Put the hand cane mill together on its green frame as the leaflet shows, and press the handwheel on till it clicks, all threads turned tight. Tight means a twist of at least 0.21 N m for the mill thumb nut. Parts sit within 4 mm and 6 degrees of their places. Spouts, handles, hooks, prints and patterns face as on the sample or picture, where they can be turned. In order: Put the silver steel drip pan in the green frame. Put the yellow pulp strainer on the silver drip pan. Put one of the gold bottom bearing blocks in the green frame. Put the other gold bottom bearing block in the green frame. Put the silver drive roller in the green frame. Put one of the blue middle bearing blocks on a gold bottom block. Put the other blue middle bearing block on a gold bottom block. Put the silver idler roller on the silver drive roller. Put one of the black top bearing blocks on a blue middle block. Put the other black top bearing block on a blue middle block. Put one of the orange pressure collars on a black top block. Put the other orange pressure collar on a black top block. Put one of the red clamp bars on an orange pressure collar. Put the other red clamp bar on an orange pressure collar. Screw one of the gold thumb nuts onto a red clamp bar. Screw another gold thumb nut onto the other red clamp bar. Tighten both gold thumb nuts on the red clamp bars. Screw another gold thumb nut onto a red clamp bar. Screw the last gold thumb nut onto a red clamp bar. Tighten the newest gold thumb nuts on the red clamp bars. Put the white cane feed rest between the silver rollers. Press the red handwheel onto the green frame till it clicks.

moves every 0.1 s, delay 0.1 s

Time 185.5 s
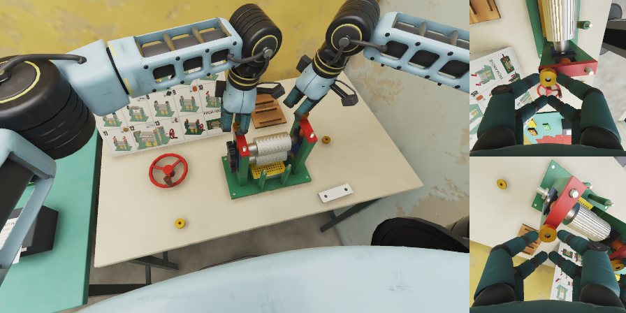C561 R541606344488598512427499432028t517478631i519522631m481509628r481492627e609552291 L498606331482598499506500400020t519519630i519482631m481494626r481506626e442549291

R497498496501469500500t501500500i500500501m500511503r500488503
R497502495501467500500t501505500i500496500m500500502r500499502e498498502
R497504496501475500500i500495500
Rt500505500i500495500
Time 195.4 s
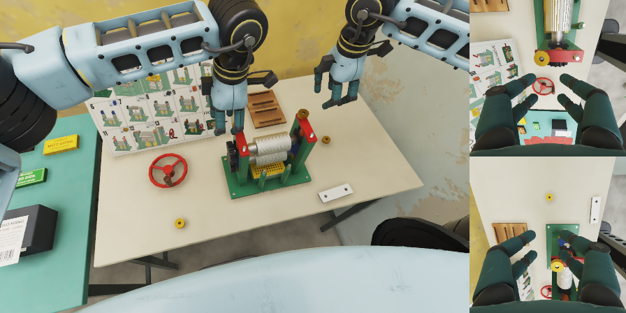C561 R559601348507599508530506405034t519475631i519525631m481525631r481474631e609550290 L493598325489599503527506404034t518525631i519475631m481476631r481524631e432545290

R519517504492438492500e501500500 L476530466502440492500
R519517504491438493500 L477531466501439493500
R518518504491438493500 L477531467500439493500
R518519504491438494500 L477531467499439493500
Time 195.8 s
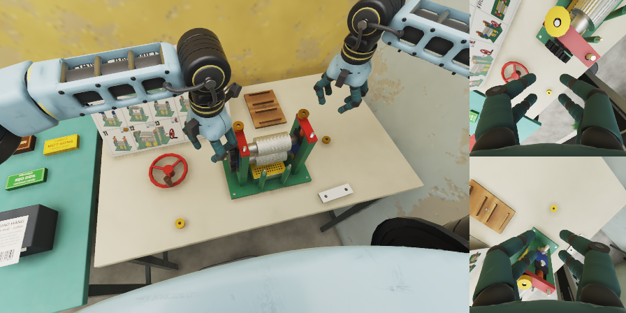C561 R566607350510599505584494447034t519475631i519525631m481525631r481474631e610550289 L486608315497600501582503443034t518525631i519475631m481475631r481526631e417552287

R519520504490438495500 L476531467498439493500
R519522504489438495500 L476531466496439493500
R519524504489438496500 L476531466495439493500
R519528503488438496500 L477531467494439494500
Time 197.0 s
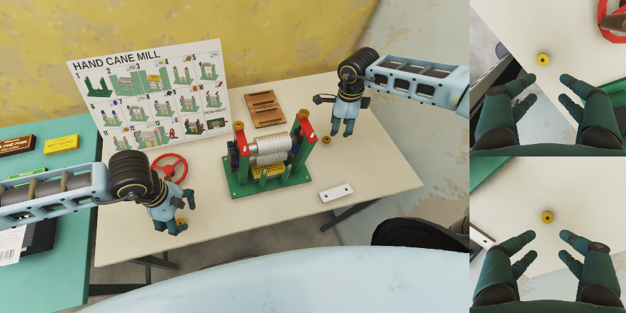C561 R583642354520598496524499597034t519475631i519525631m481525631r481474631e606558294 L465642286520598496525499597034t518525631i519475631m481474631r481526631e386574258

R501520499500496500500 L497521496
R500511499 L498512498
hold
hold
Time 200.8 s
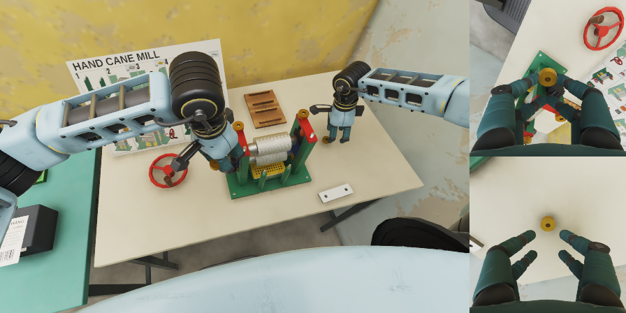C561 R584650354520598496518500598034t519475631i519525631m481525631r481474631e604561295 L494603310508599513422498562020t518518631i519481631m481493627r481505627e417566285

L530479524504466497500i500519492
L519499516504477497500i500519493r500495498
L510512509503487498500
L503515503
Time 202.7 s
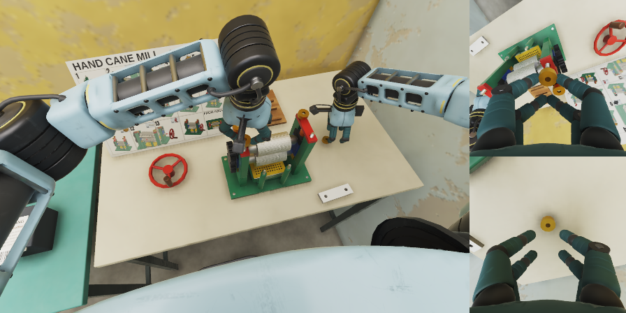C561 R584650354520598496518500598034t519475631i519525631m481525631r481474631e604561295 L506599320504598520402500521021t518518631i519482631m481492627r481506627e432563289

L500507499498503500500
L500511499
L500513499
L500513499
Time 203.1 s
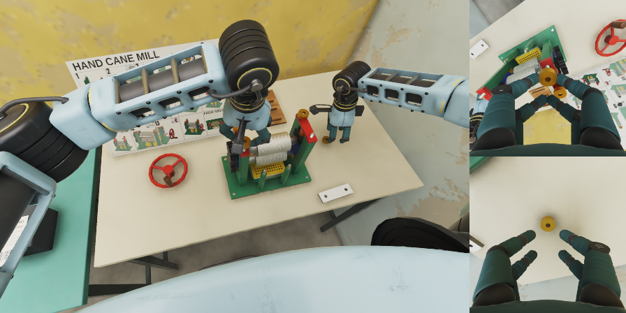C561 R584650354520598496518500598034t519475631i519525631m481525631r481474631e604561295 L506601320505598519403500523021t518518631i519482631m481492627r481506627e432563289

L499511499
L499509499
L499507499500502500500
L501504498500512500500
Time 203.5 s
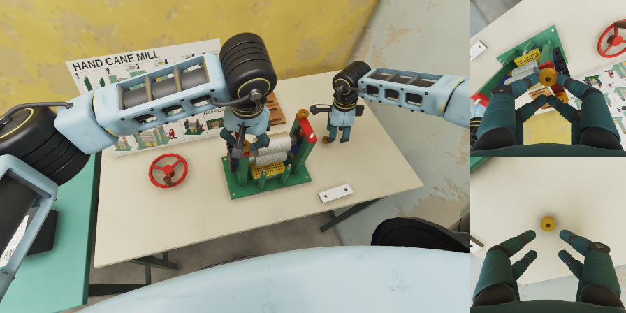C561 R584650354520598496518500598034t519475631i519525631m481525631r481474631e604561295 L506605320505598518403500523021t518518631i519481631m481492627r481506627e432565289

L503502497500525500500
L504501495500544499500
L506501494500559499500
L505501492500569499500t500489496i500517493m500504498r500496498
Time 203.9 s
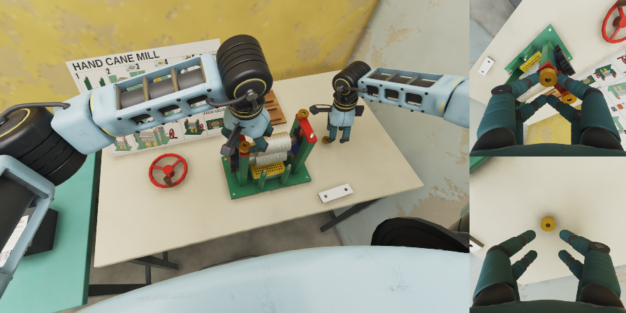C561 R584650354520598496518500598034t519475631i519525631m481525631r481474631e604561295 L508606320510598516415500552021t518518631i519482631m481492627r481506627e430565288

L505500490500574500500i500518493
L503500489500575500500i500519493m500505498r500495498
L501500488500576499500t500488496i500520492m500506497r500494497
L498500488500575499500t500487496i500521491m500507497r500493497
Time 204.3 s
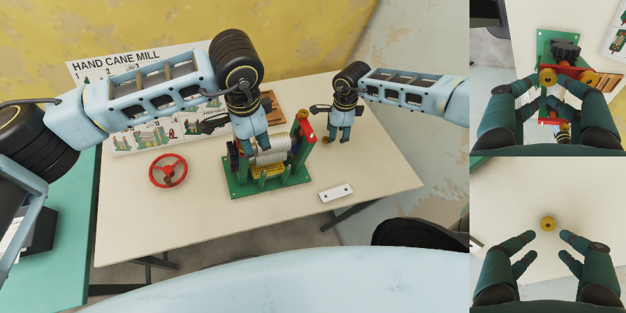C561 R584650354520598496518500598034t519475631i519525631m481525631r481474631e604561295 L510606317518598503480500598020t518518631i519482631m481493627r481505627e429564288

L496500488500575499500
L495500489500575499500
L493500490500575499500
L491500492500575500500t500488496i500520492m500506497r500495497
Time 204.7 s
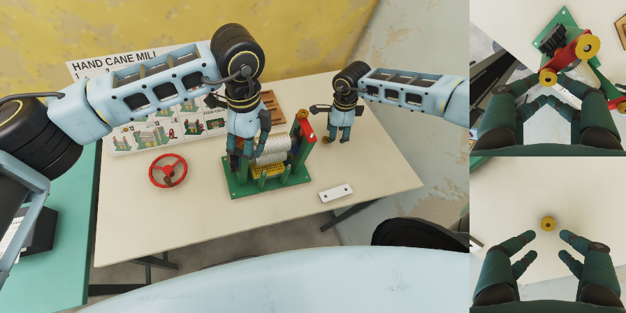C561 R584650354520598496518500598034t519475631i519525631m481525631r481474631e604561295 L509606313515598488561500579020t518518631i519482631m481493627r481505627e430562289

L490500494500575500500
L489500496500575500500i500519493m500505498r500496498
L489500498499575500500e516487503
L489500500499575500500e512483502
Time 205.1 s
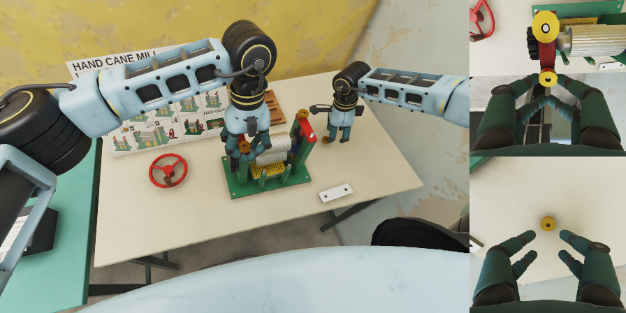C561 R584649354520598496518500598034t519475631i519525631m481525631r481474631e604561295 L506606312501598481600501506020t518518631i519482631m481493627r481505627e435559290

L490500502500575500500e511482502
L491500504500574500500e510478502
L492500506500574500500e506480501
L494500507500575500500
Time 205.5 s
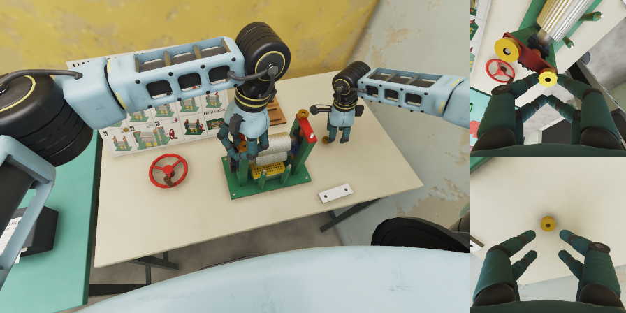C561 R584650354520598496518500598034t519475631i519525631m481525631r481474631e604561295 L502606313486598487571501430020t518518631i519482631m481493627r481505627e439554291

L495500508499575500500t500490497i500518493m500504498r500496498
L498500509499575500500
L499500509500575500500r500497499
L502500508500575500500
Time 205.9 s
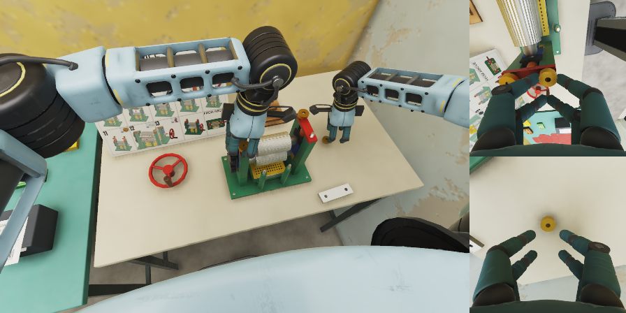C561 R584649354520598496518500598034t519475631i519525631m481525631r481474631e604561295 L501606316481598502494500400020t518518631i519482631m481493627r481505627e439549291

L504500507500573500500
L504500505500563500500
L504500503500550500500i500517494m500503499
L502500501500531500500
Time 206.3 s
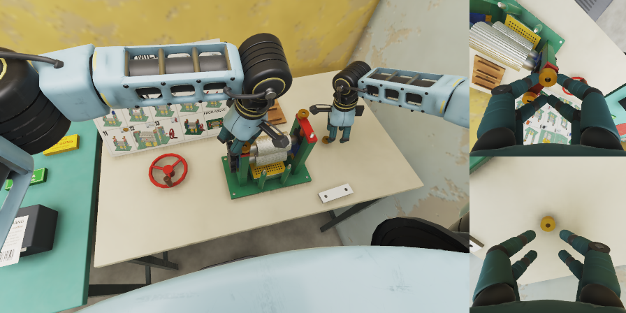C561 R584649354520598496518500598034t519475631i519525631m481525631r481474631e604561295 L503606319488598515425501434020t518518631i519482631m481493627r481506627e436547291

L501500500t500491497r500497499
Lm500502499
Li500516494r500498499
hold
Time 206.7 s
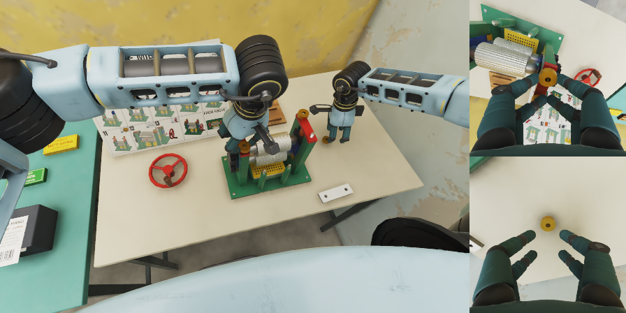C561 R584649354520598496518500598034t519475631i519525631m481525631r481474631e604561295 L503606320491598517414500450021t518518631i519482631m481492628r481506627e434546291

hold
R499504499500502500500
R499510499500504500500 L499499498t500493498i500512496m500501499r500499499
R500516498500506500500 Lt500498500i500504499m500501500r500499500
R500520498500505500500t500504500i500495500m500496500r500504500 L499498498t500501500i500499500m500499500r500501500
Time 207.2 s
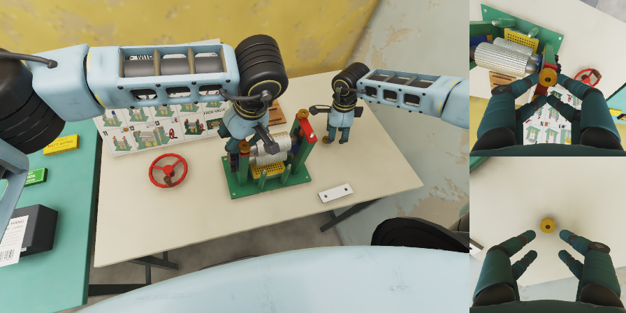C561 R584651354520598496520500598034t519475631i519525631m481525631r481474631e603562295 L503606320491598517414500450021t518518631i519482631m481492628r481506627e434546291

R500518498500504500500 Lt500503500i500497500m500497500r500503500
R499513498t500504500i500495500m500496500r500504500 L499497498t500505499i500495499m500495500r500505500
R499507498t500504500i500495500m500496500r500504500 L499491499t500506500i500495499m500489502r500513502
Rt500504500i500501500m500496500r500504500 L499483499501499500500t500502500i500497500m500489503r500513503
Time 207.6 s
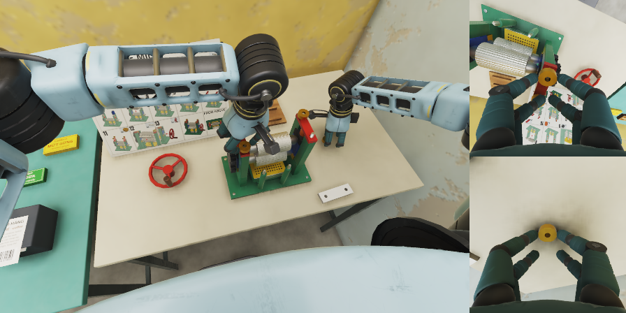C561 R584657354520598494525501597026t519479631i519521631m481522631r481478631e601564297 L503605320491598517414500450029t518523631i519477631m481489628r481509627e434546290

Rt500499500m500496500r500504500 L500472499501492499500i500499500m500490503r500511503
R500500499t500502500i500495499 L500464499502483497500r500507502
Rt500507498i500485496m500490497r500510497 L501467499503467493500m500496501
R499499499t500513495i500478492m500483493r500517493 L500475498505452490500
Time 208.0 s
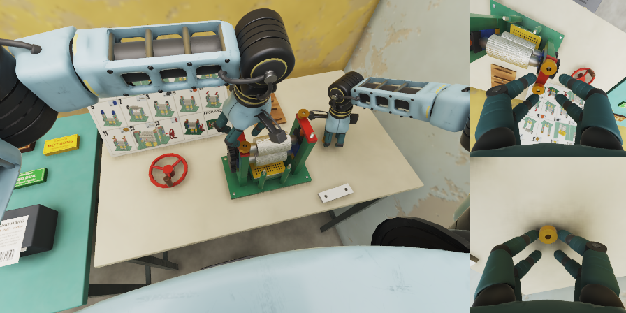C561 R584658354520598494525500597025t519480631i519521631m481517631r481482631e601565297 L503596320491598517420503440032t518524631i519475631m481478631r481522631e434543290

R499493499t500515494i500477490m500481491r500518491 L500486498505443488500r500502500
R499485499t500516494i500476490m500486493r500514493 L500493498505439487500
R498470498500499500500t500511497i500483494m500497499r500502500 L501498499505437487500
R496455496500497500500t500507499i500488497m500503502r500497502 L501500499505437487500
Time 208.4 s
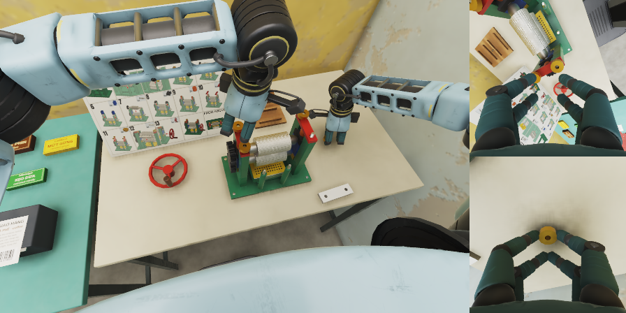C561 R584655354520598495525500597021t519482630i519519631m481506626r481494626e601564296 L504591320493598517472515405032t518524631i519475631m481477631r481524631e433540290

R491440492500492500500i500487496m500502501r500498501 L501501498504437487500
R485431487500487501500t500510497i500484495m500499500r500501500 L501502498504437486500
R477427481500480501500t500511496i500482493m500495498r500504498 L500502498503436486500e498511501
R471428476500475501500t500513495i500480492m500494497r500506497 L500503498503436486500
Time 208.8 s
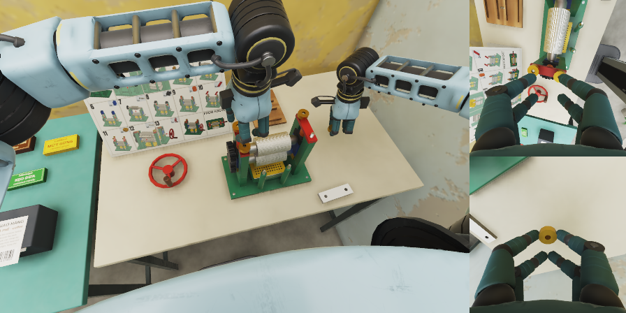C561 R580636352519598497516500599022t519481631i519519631m481507627r481492627e607558292 L504592320496598517543517412032t518524631i519475631m481477631r481524631e433542290

R466430472499469501500t500513495i500479491m500493497r500507497 L500503498502436487500
R462433469499466501500t500514495i500477490m500492496r500508496 L500502499502437487500
R459436466499463500500i500476490m500492496r500508496 L501502499502437487500
R457438464500462500500t500514495r500508496 L501502499502437487500
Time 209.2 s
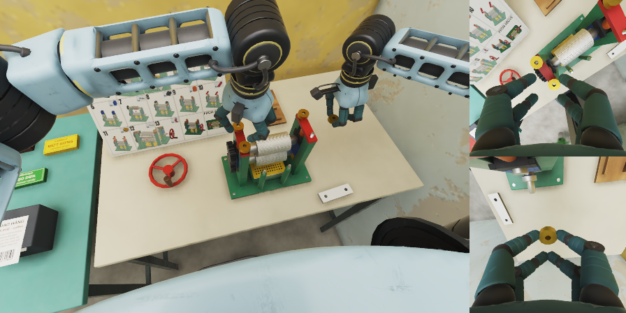C561 R569614344518598504482499598021t519482631i519519631m481506627r481494627e612552287 L505593320498598517593508464032t518524631i519475631m481477631r481524631e432545290

R458443465500462499500e498485502 L501502498501436486500e501504500
R460450466500464498500 L501502498501436486500
R465468471500469498500 L500502498500437486500e497510500
R471486476500475498500 L501503499500437486500
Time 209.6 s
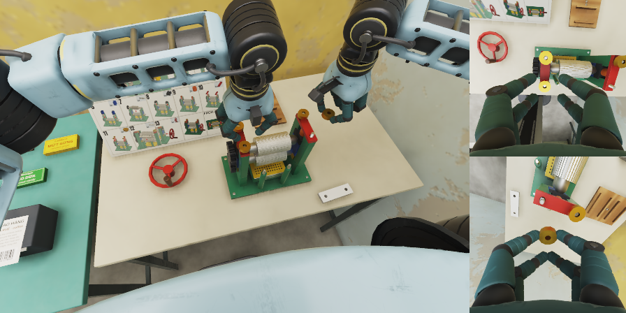C561 R556596333516598512443499582021t519482631i519519631m481506627r481494627e612548286 L506594320501598518594493534032t518524631i519475631m481477631r481524631e431546290

R481503485499483499500 L501503499499437486500
R490512491 L501503499499437486500
R496512496 L501502499498437486500
R498508497500499500500t500511496i500480492m500496498r500504498 L500502499497437486500
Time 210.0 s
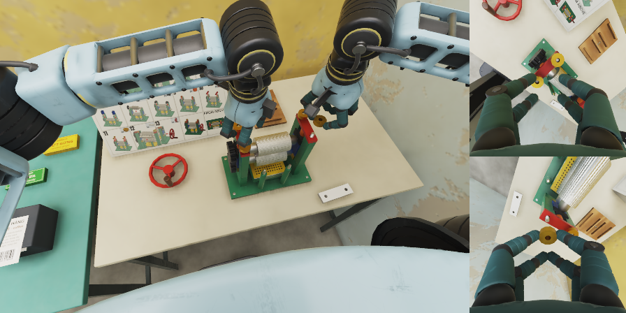C561 R550596329515598515429500570021t519482631i519519631m481506627r481494627e611547288 L506595320504598519546482587032t518524631i519475631m481477631r481524631e431550290

R499504498t500507498i500487496m500502501r500498501 L500502499497436486500
Rt500506499i500489497m500504502r500496502 L500502498497436486500
R499501498t500506498i500488496m500503501r500498501 L501503498497437486500
Rt500507498 L501502498496438486500
